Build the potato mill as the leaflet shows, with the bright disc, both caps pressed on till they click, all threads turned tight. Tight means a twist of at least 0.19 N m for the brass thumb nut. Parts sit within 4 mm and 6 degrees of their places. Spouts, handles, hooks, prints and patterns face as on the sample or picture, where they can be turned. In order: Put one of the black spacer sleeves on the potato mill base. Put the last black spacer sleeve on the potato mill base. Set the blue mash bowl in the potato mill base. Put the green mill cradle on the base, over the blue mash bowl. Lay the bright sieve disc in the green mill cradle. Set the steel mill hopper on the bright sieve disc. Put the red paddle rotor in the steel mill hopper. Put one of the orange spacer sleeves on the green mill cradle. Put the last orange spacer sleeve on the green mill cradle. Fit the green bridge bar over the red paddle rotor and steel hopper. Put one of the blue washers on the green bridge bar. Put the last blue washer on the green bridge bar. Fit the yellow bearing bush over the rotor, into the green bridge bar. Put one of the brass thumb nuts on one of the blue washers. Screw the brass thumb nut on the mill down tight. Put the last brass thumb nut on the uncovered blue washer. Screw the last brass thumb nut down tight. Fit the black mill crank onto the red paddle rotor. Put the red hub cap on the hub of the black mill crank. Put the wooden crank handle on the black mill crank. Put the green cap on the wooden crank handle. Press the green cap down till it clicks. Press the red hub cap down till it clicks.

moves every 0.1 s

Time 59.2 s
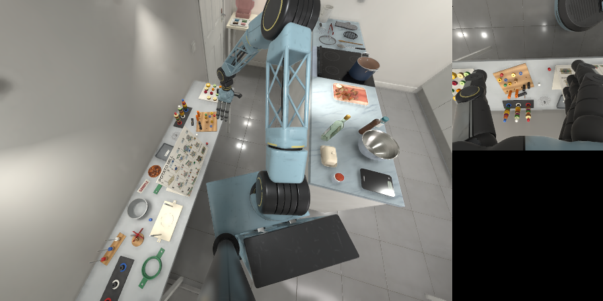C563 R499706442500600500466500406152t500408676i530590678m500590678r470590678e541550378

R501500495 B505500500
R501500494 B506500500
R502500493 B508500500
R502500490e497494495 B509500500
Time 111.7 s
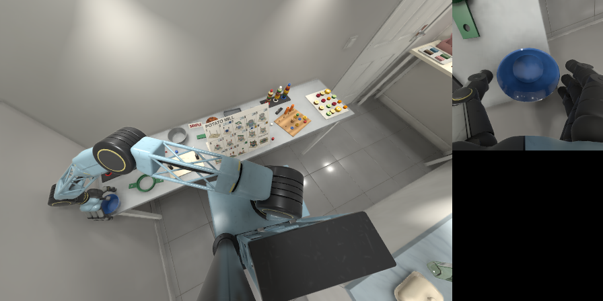C563 R325733283500600500502500400135t500420676i530578678m500578678r470578678e421602304

hold
R501499500
Rt500502500i500497501m500498500r500499500
Rt500506500i500494501m500495500r500495500
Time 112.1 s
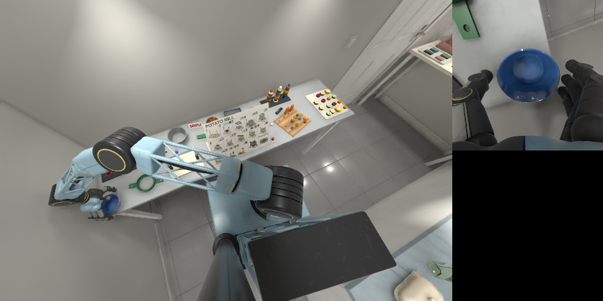C563 R325733283500600500502500400135t500420676i530578678m500578678r470578678e421602304

Rt500509500i500490500m500492500r500492500
Rt500511500i500489500m500490500r500490500
Ri500489500m500489500r500489500
Rt500506500i500489500m500488500r500489500
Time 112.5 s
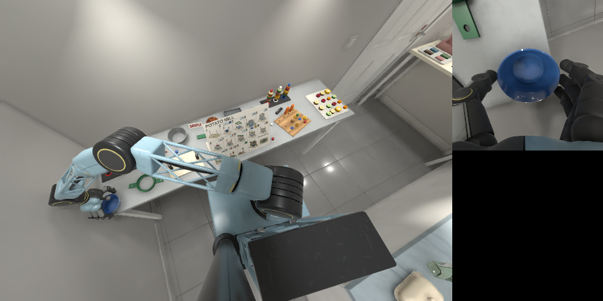C563 R325733283500600500502500400114t500430676i530566678m500567678r470568678e421602304

Rt500505500i500495500m500490500r500489500
Rt500506500i500495500m500495500r500495500
Rt500507500i500497500m500502500r500496500
Rt500498500i500499500m500499500r500500499
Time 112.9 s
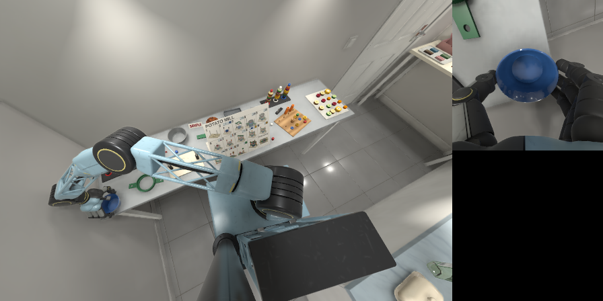C563 R325733283500600500502500400103t500434676i530559678m500561678r470559678e421602304

Rt500499500i500499500m500496500r500498500
Rt500502500i500497500m500492500r500497500
R502499500t500505500m500494500
R506493502t500510500i500493500m500491500r500494500
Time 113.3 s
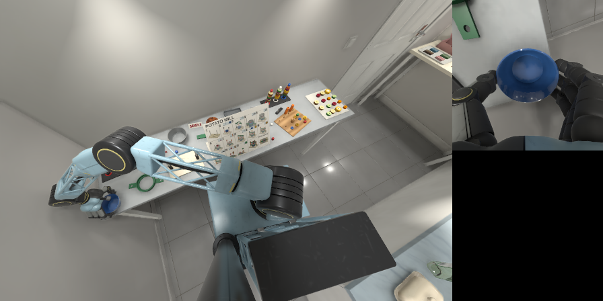C563 R325733283500600500502500400103t500434676i530556678m500560678r470556678e421602304

R512486504i500494500r500494500
R525479508t500509500i500495500m500490500
R538477510500501500500m500489500r500496500
R549478514r500497500
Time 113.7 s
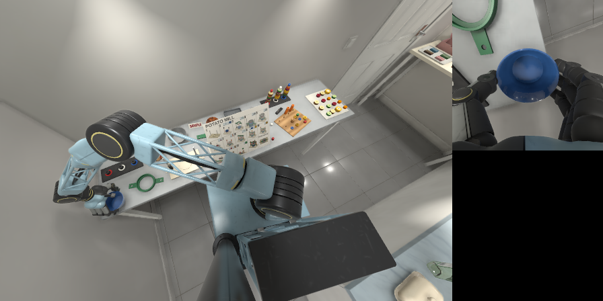C563 R336725286499600501501501400101t500435676i530554678m500560678r470553678e425589309

R554480515t500507501m500490500
R556483516500502499500t500506501i500498500m500491500r500499500
R556484516t500504501i500499500m500492500
R556485516t500504500r500500501
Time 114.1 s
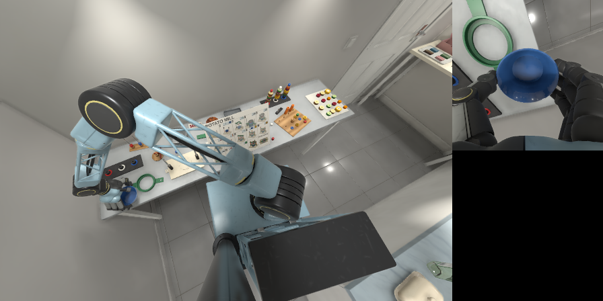C563 R358719292499600501499501400102t500434676i530553678m500560678r470553678e435569316

R556486517499501499500t500503500i500501500m500493500r500501500
R556486516499502499500
R556486516r500500499
R555486517500502499500i500499500r500499500
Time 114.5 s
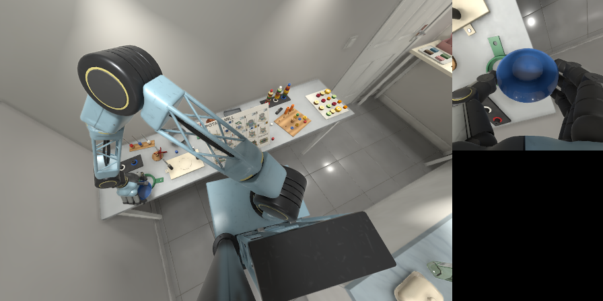C563 R381714299499600500498500400103t500434676i530554678m500560678r470554678e446554320

R555486519
R553484523500501499500
R551483526500501499500
R548481530500502499500
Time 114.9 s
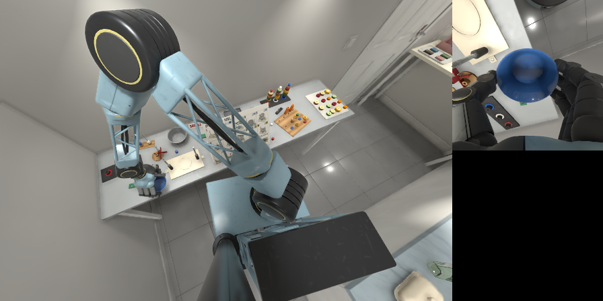C563 R402707308499600500496500400103t500434676i530554678m500560678r470553678e458541324

R544480534
R539479539500502499500
R534478543
R527478547
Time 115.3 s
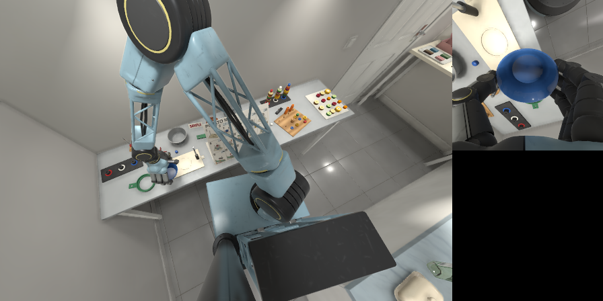C563 R415700321499600500494500400103t500434676i530554678m500560678r470553678e474531331

R521480550500501499500
R518490550500502499500
R516503548m500494500
R513523539500501500500
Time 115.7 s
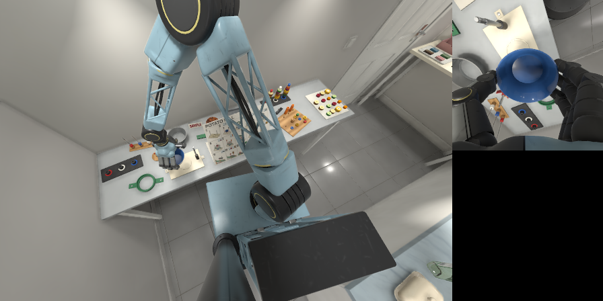C563 R423696341500600500492500400103t500434676i530554678m500560678r470553678e486530341

R509540530500501500500
R506551518500502500500
R503552510
R502543503
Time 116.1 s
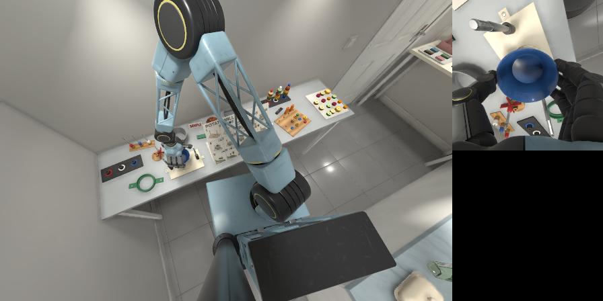C563 R427716350500600499490499401103t500434676i530554678m500560678r470553678e479542349

R501530501501501500500
R500515500
hold
hold
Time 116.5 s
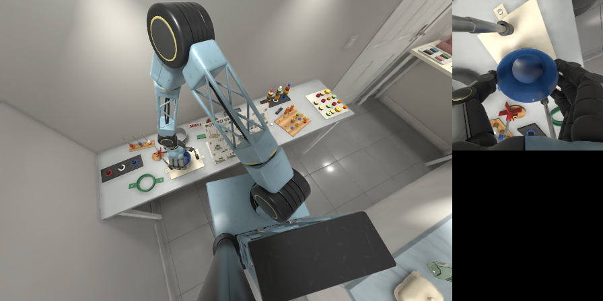C563 R427722351500600500489500401103t500434676i530554678m500560678r470553678e473547350

hold
R500506499
R500512498500500499500
R500516498
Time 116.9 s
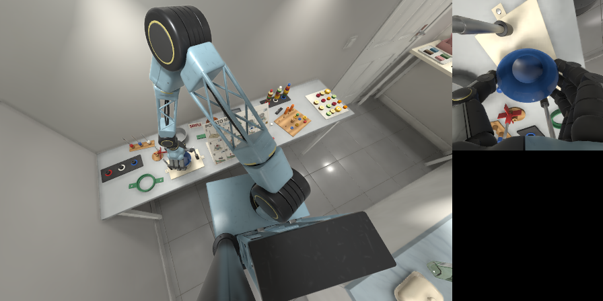C563 R426725350500600500489500401103t500434676i530554678m500560678r470553678e471549350

R500515498
R501512499
R501509500
R500505500
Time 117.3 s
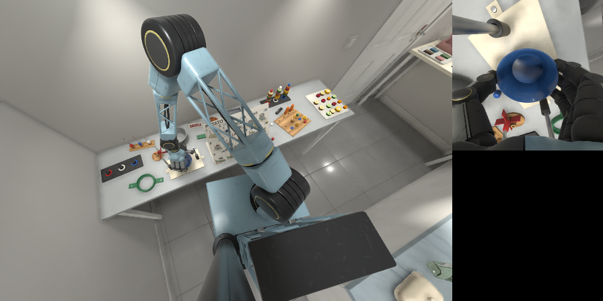C563 R427730350501600500489500401103t500434676i530554678m500560678r470553678e467553350

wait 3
Rt500502500m500497500
Rt500501500m500500501
Rt500499500i500501500m500501500r500501500
hold
Rt500498500i500502500m500501500r500502500
Ri500502500m500501500r500502500
Rt500495500i500506500m500505500r500506500
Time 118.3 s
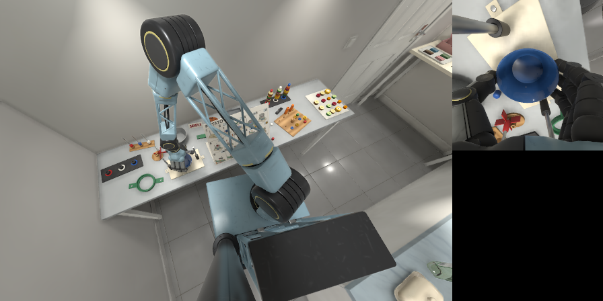C563 R427730350501600500489500401106t500432675i530555678m500562678r470554678e467553350

Rt500494500i500512500m500507500r500512500
Rt500493500i500514500m500509500r500514500
Rt500497500m500506500r500511500
Rt500500501m500502500
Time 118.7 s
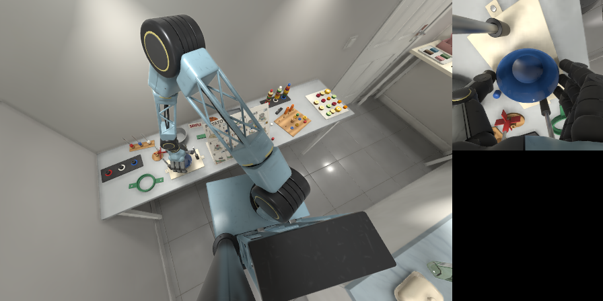C563 R427730350501600500489500401120t500426676i530568678m500570678r470568678e467553350

Rt500501500
Rt500501500
R500499500
hold
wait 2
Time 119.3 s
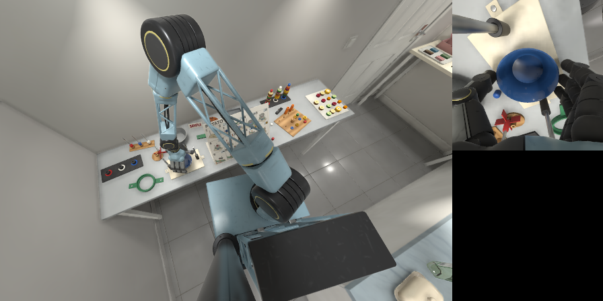C563 R426730350501600500489500401119t500428676i530570678m500570678r470570678e467553350

R499491499t500496500i500504500m500504500r500504500
R495482497500499500500t500493500i500507500m500507500r500507500
R484475491500497500500t500490500i500510500m500510500r500510500
R472477484500495500500t500492500i500508500m500508500
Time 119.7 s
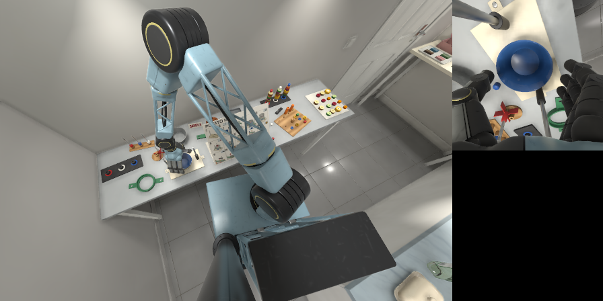C563 R422723348501600500492500400134t500421676i530578678m500578678r470578679e469549349

R460484478500494500500
R454493474500493500500
R452501473500493500500t500499500r500501500
R451505473500493500500
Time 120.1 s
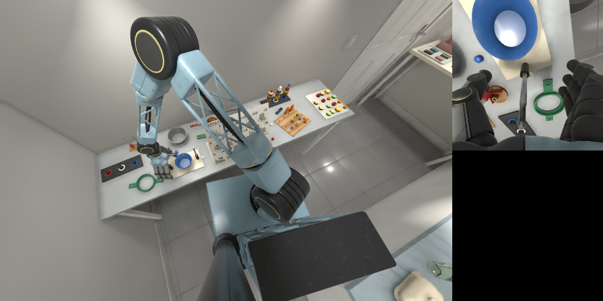C563 R404721338501600500501500400140t500417676i530581678m500581678r470580679e464551345

R451508473500493500500
R451510473500493501500
R452511473500493501500
R453511473500493501500
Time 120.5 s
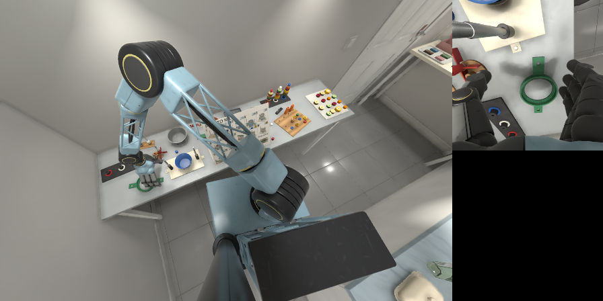C563 R384725327501600500511500401141t500417676i530581678m500581678r470581678e453561340

R454510474500493501500
R457510476500493501500
R465507481500495501500
R476505487500496501500
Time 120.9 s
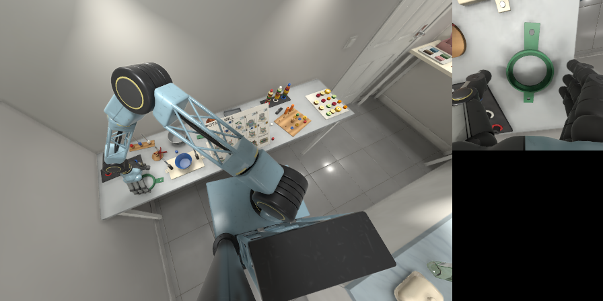C563 R370728319501600500519500402141t500417676i530581678m500581678r470581678e443572336

R488502493
R496501497
hold
hold
hold
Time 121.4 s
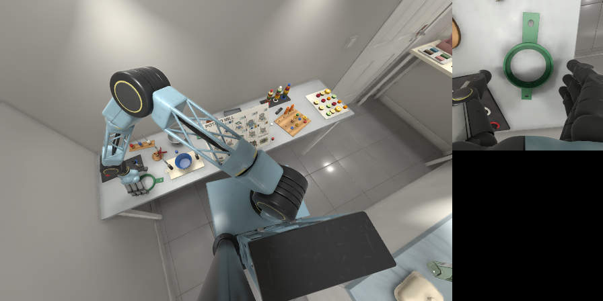C563 R366729317500600500520500402141t500417676i530581678m500581678r470581678e442574335

R500510500
R501519500
R501525500
R500522500
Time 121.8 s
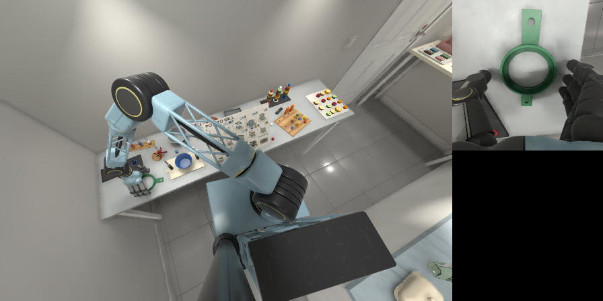C563 R367736317500600500520500402141t500417676i530581678m500581678r470581678e440578335

R501514500
hold
hold
R500499500
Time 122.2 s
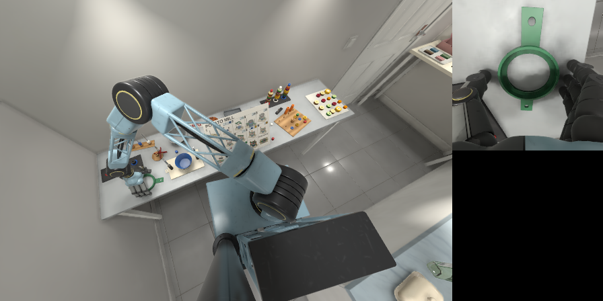C563 R366739317500600500520500402141t500417676i530581678m500581678r470581678e438581334

hold
Rt500504500i500497500m500497500r500498500
Rt500508500i500494500m500493500r500494500
Rt500511500i500491500m500490500r500491500
Rt500510500i500489500m500489500r500489500
Rt500507500i500489500m500489500r500490500
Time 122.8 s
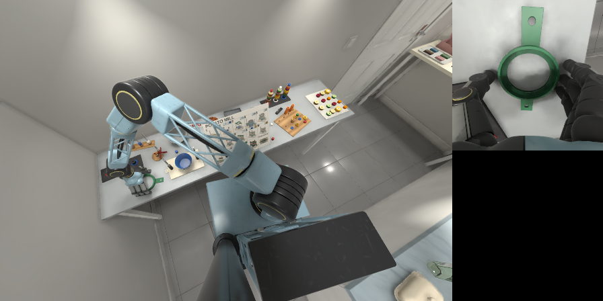C563 R366739317500600500520500402121t500427676i530572678m500572678r470572679e438581334

Rt500505500i500496500m500495500r500496500
Rt500501500i500496500m500502500r500496500
Rt500497501i500499500m500498501r500500499
Rt500503501i500496500m500494500r500497500
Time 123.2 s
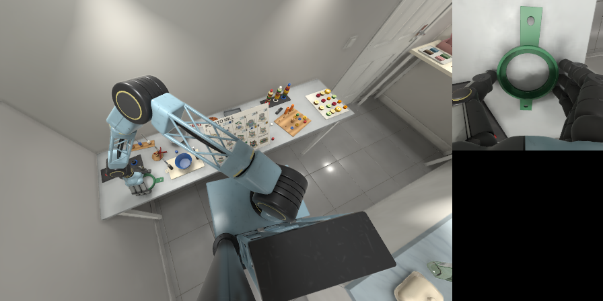C563 R366739317500600500520500402118t500428676i530566678m500570678r470566678e438580334

Rt500512501i500491500m500488500r500492500
R501495500t500516501i500491500m500489500r500491500
R500487500t500516500i500491500m500488500r500491500
R500474500t500516500i500492500m500485500r500494500
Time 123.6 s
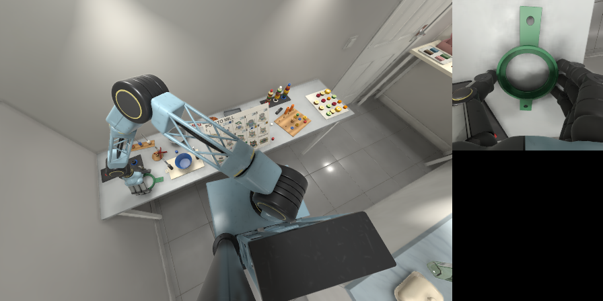C563 R367738317500600500520500402113t500430676i530561678m500567678r470560678e439579334

R500462500500498500500t500514500
R501452500500497500500t500511501i500494500m500488501r500497500
R501446501500497500500t500508501i500497500m500490501r500499500
R504444502499497500500t500506501i500498500m500492501r500501500
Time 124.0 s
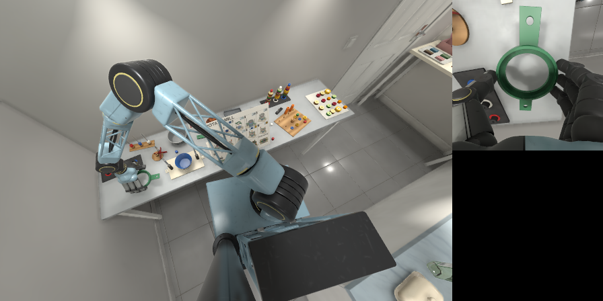C563 R367719317500600501523501403113t500430676i530560678m500566678r470560678e445567335

R507444504500497500500t500505501i500499500
R515447508500497499500t500504500m500493500r500501500
R521450512500497499500t500503500i500501500
R531457518499496499500m500494500
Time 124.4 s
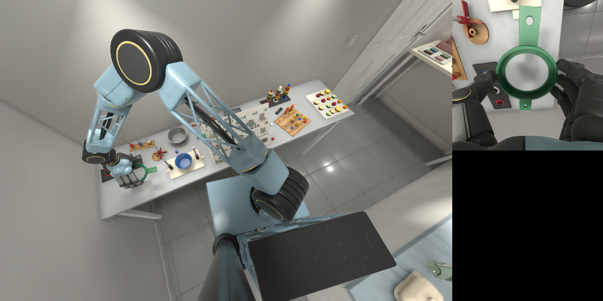C563 R372698320500600501528501404114t500428676i530560678m500566678r470561678e457552337

R538466522499496500500t500503501r500501500
R544476525500497499500
R547486526500497499500t500503501m500495501
R549494527500497499500r500501500
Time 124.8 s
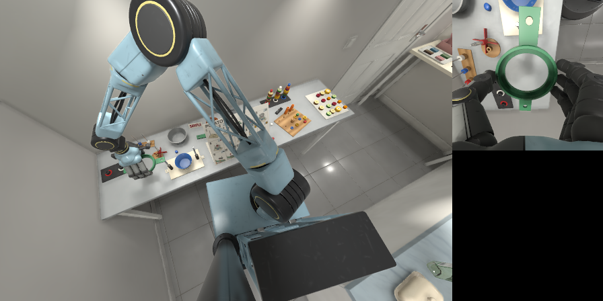C563 R388687329500600501532501405115t500428676i530561678m500566677r470561678e473540341

R550499528500497499500t500503500
R550502528500497500500
R549503528500497500500
R549504527499497499500
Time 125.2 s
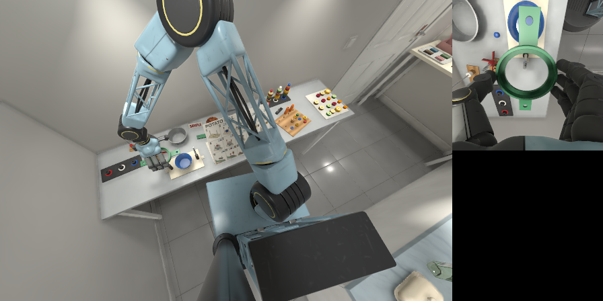C563 R408688340499600501537501407115t500428676i530561678m500566678r470562678e487533345

R547503526500497499500
R540504523500497499500
R530504517
R518503510
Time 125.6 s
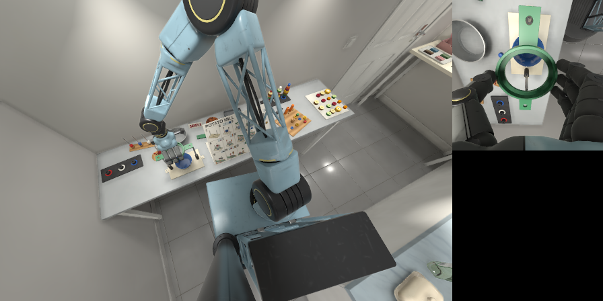C563 R424690349500600500540500408115t500428676i530561678m500566678r470562678e497530349

R508502504
R502500501
hold
hold
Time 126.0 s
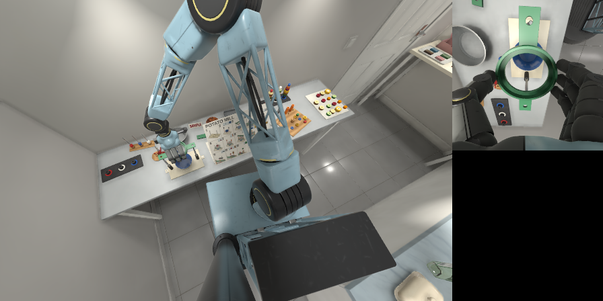C563 R427690350500600500540500408115t500428676i530561678m500566678r470562678e498530350

R501505499
R501512497
R501515497
R500514499
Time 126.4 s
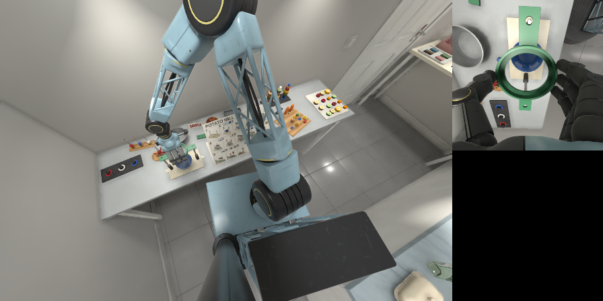C563 R427693349500600500540500408115t500428676i530561678m500566678r470562678e496532350

R500515500
R500518500
R501517500
R500513499
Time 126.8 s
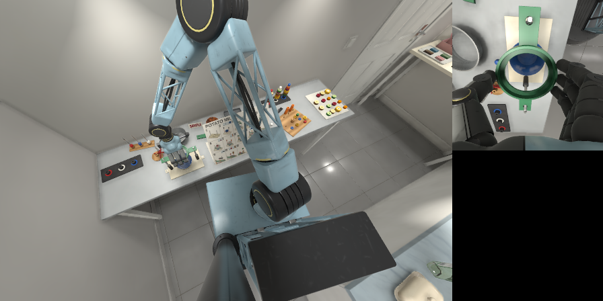C563 R427701349500600500540500408115t500428676i530561678m500566678r470562678e492536352

R501506500
hold
R500499500
hold
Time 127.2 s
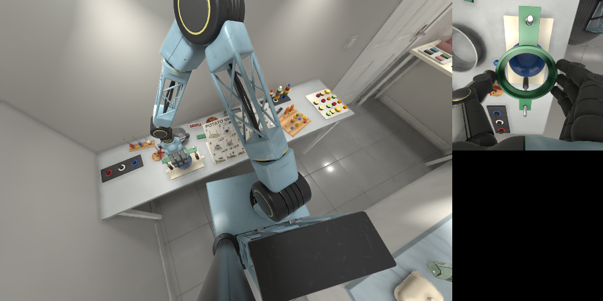C563 R427703349500600500540500408115t500428676i530561678m500566678r470562678e490537352

hold
hold
R500507500
R500516500500500501500
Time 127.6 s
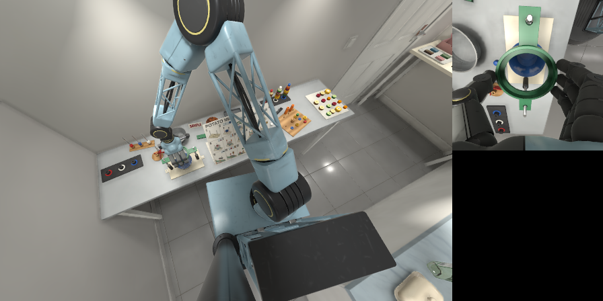C563 R427703349500600500540500408115t500428676i530561678m500566678r470562678e489537353

R500526500
R501530500
R501530500
R501528499
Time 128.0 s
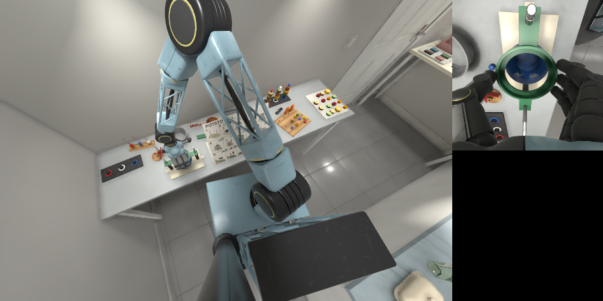C563 R427713349500600500540500408115t500428676i530561678m500566678r470562678e482544355

R501522500
R501515500
R501508501
R502504501
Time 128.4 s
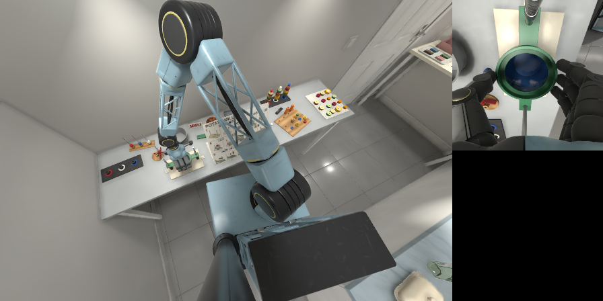C563 R427722349500600500540500408115t500428675i530561678m500566678r470562678e478549355

hold
hold
R501501500t500501501i500504500m500497501r500504500
Rt500495502i500514500m500504502r500515499
Rt500485502i500540494m500512502r500540493
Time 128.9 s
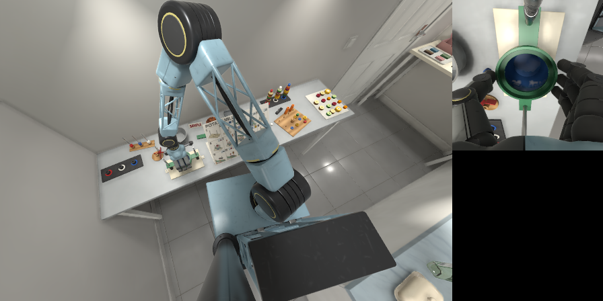C563 R427722350500600500540500408117t500426676i530565678m500567679r470566678e477549355

Rt500483500i500550486m500521500r500550486
Rt500486500i500542484m500516500r500542484
Rt500494500i500523487m500511499r500523487
Ri500512491m500505499r500513490
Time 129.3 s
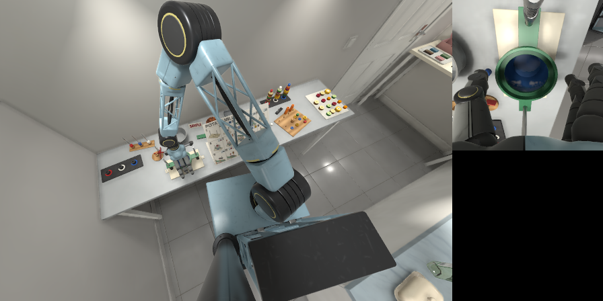C563 R427723350500600500540500408152t500409677i530616664m500587679r470617663e477549355

Rt500497499i500509493m500503499r500508493
Rt500498499
R501494500t500502499m500498500
R501485500t500506500m500494500
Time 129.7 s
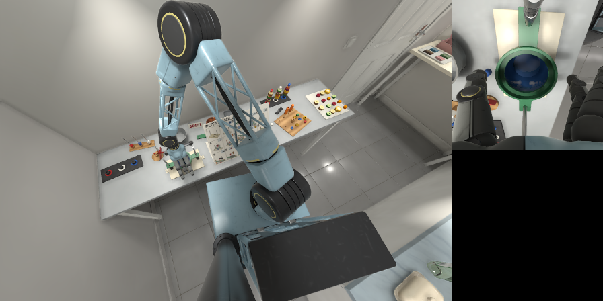C563 R427722349500600500540500408152t500409677i530625657m500589678r470624657e478549355

R500471500500501500500t500509500m500490500
R500458500500503500500t500510499m500489499
R500447501500505500500t500509499m500490499
R501443500500506500500t500508499m500490499
